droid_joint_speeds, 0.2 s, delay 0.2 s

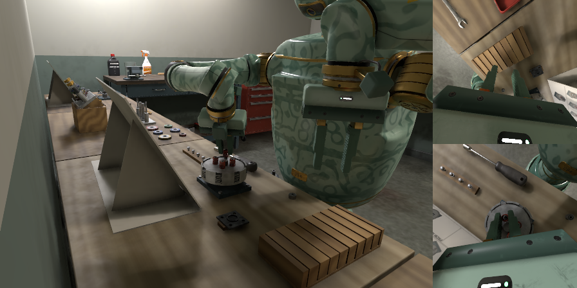R joints 98 15 -87 104 -130 144 171, 372 -73 97, -33 -32 -89, -71 71 1, 15. L joints 128 64 -98 131 145 -115 -29, 386 256 178, 1 0 -100, 71 -70 1, 32. Torso joints 236. Base. Camera 764 516 342, -50 -81 -31, -86 52 2

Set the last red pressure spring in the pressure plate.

[-0.05, 0.01, -0.01, 0.02, -0.03, -0.03, 0.03, 1.00, 0.00, 0.00, 0.00, 0.00, 0.00, 0.00, 0.00, 0.71, 0.000, 0.000, 0.000, 0.00]
